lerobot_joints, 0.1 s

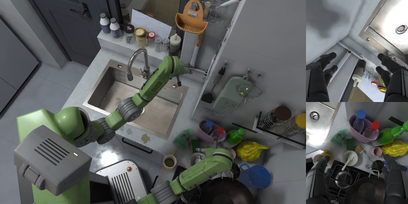R joints -7 25 48 53 132 148 153, 639 -76 1103, 20 23 -95, 93 -36 11, 126, tips 18 -74 147, 18 74 147, -18 74 147, -18 -74 147. L joints 15 24 66 42 122 132 100, 654 387 1194, 40 26 -88, -91 26 -33, 101, tips 18 58 147, 18 -59 147, -18 -59 147, -18 59 147. Torso joints 770. Camera 292 -154 2217, 14 38 -91, 93 -37 -1
{"right_j1.pos": -7.1, "right_j2.pos": 25.3, "right_j3.pos": 48.1, "right_j4.pos": 53.3, "right_j5.pos": 132.3, "right_j6.pos": 148.4, "right_j7.pos": 153.2, "right_grip.pos": 100, "right_thumb_x.pos": 18.4, "right_thumb_y.pos": -73.8, "right_thumb_z.pos": 146.7, "right_index_x.pos": 18.4, "right_index_y.pos": 73.6, "right_index_z.pos": 146.7, "right_middle_x.pos": -18.4, "right_middle_y.pos": 73.6, "right_middle_z.pos": 146.7, "right_ring_x.pos": -18.4, "right_ring_y.pos": -73.6, "right_ring_z.pos": 146.7, "left_j1.pos": 14.5, "left_j2.pos": 23.7, "left_j3.pos": 66.2, "left_j4.pos": 42.4, "left_j5.pos": 122.2, "left_j6.pos": 132.3, "left_j7.pos": 99.8, "left_grip.pos": 80, "left_thumb_x.pos": 18.4, "left_thumb_y.pos": 58.5, "left_thumb_z.pos": 146.9, "left_index_x.pos": 18.4, "left_index_y.pos": -58.8, "left_index_z.pos": 146.7, "left_middle_x.pos": -18.4, "left_middle_y.pos": -58.8, "left_middle_z.pos": 146.7, "left_ring_x.pos": -18.4, "left_ring_y.pos": 58.8, "left_ring_z.pos": 146.7, "t1.pos": 770.5}

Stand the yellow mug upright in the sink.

{"right_j1.pos": -7.1, "right_j2.pos": 25.3, "right_j3.pos": 48.1, "right_j4.pos": 53.4, "right_j5.pos": 132.4, "right_j6.pos": 148.3, "right_j7.pos": 153.2, "right_grip.pos": 100, "right_thumb_x.pos": 18.4, "right_thumb_y.pos": -73.8, "right_thumb_z.pos": 146.7, "right_index_x.pos": 18.4, "right_index_y.pos": 73.6, "right_index_z.pos": 146.7, "right_middle_x.pos": -18.4, "right_middle_y.pos": 73.6, "right_middle_z.pos": 146.7, "right_ring_x.pos": -18.4, "right_ring_y.pos": -73.6, "right_ring_z.pos": 146.7, "left_j1.pos": 10.7, "left_j2.pos": 14.9, "left_j3.pos": 66.8, "left_j4.pos": 50.8, "left_j5.pos": 120.7, "left_j6.pos": 124.6, "left_j7.pos": 101.0, "left_grip.pos": 81, "left_thumb_x.pos": 18.4, "left_thumb_y.pos": 58.7, "left_thumb_z.pos": 146.9, "left_index_x.pos": 18.4, "left_index_y.pos": -59.0, "left_index_z.pos": 145.9, "left_middle_x.pos": -18.4, "left_middle_y.pos": -59.0, "left_middle_z.pos": 145.9, "left_ring_x.pos": -18.4, "left_ring_y.pos": 59.0, "left_ring_z.pos": 145.9, "t1.pos": 770.4}
